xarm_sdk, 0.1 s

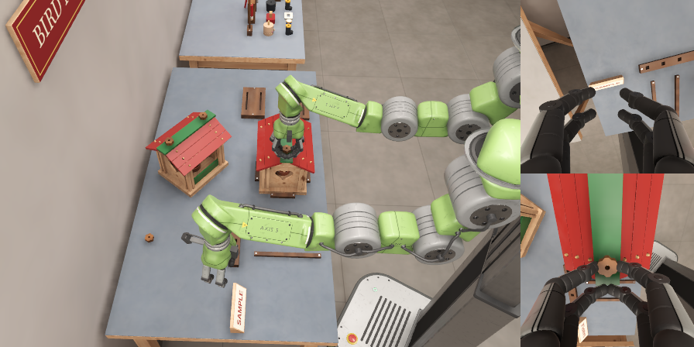R 591 -8 231, 0 0 -100, -86 -51 0, 20, tips 18 -17 146, 18 19 146, -18 6 142, -18 -6 142. L 527 452 251, 0 0 -100, 24 -97 0, 34, tips 18 25 146, 18 -25 147, -18 -25 147, -18 25 147. Base. Camera 199 816 1254, 32 -54 -78, -85 -53 1
right.set_servo_cartesian([591.0, -7.7, 230.8, 179.7, -0.2, -59.1])
right.set_gripper_position(135)
right.move_thumb(18.5, -17.4, 146.4)
right.move_index(18.4, 18.7, 146.2)
right.move_middle(-18.4, 5.7, 142.2)
right.move_ring(-18.4, -5.6, 142.2)
left.set_servo_cartesian([527.2, 451.6, 250.7, -179.9, -0.2, 13.8])
left.set_gripper_position(228)
left.move_thumb(18.4, 25.0, 146.2)
left.move_index(18.4, -24.8, 146.5)
left.move_middle(-18.4, -24.6, 146.6)
left.move_ring(-18.4, 24.9, 146.7)
base.move(0.0, 0.0, 0.0)

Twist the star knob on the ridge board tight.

right.set_servo_cartesian([598.7, -5.0, 230.9, 180.2, -0.1, -87.6])
right.set_gripper_position(35)
right.move_thumb(18.5, -2.4, 140.4)
right.move_index(18.4, -3.3, 137.2)
right.move_middle(-18.4, -1.2, 138.2)
right.move_ring(-18.4, 1.4, 138.2)
left.set_servo_cartesian([527.4, 451.5, 250.9, -180.0, -0.2, 13.8])
left.set_gripper_position(232)
left.move_index(18.4, -24.6, 146.6)
left.move_middle(-18.4, -24.9, 146.7)
left.move_ring(-18.4, 25.3, 146.8)
base.move(-0.1, 0.0, 0.0)
